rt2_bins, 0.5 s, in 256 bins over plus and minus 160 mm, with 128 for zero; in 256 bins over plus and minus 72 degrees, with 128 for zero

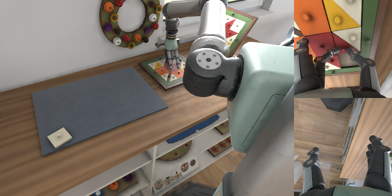R 424 -139 247, -1 -1 -100, 47 88 -1, 126, tips 0 -75 145, 23 74 147, 0 74 147, -23 74 147. L 636 394 35, 1 -2 -100, 85 53 0, 16, tips 0 18 145, 23 -89 139, 0 -15 147, -23 -91 138. Base. Camera -406 294 646, 73 16 -67, 24 -97 3

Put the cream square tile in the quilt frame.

0 128 128 128 128 128 128 0 128 128 128 128 128 128 128 128 128 128 128 128 128 128 129 128 128 128 209 128 127 128 128 121 122 128 128 128 128 121 122 128 128 128
